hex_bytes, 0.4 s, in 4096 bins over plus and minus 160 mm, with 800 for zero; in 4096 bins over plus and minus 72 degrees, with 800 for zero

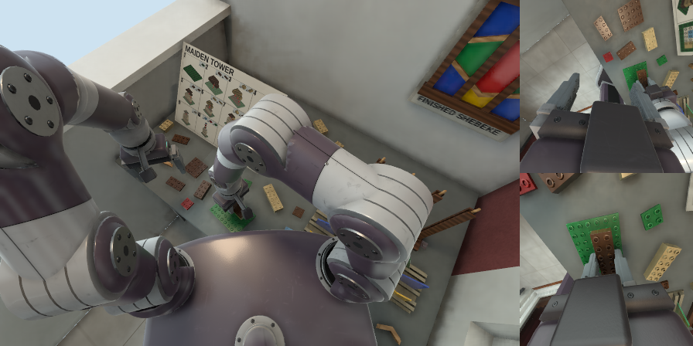R -80 733 276, 0 100 1, 71 -1 71, 30. L -255 562 304, 1 100 0, 97 -1 23, 94. Base. Camera 784, 0 88 47, 100 0 0

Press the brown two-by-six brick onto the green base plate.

81D79585C8007FE7FCFFE800800800800800800000800800800
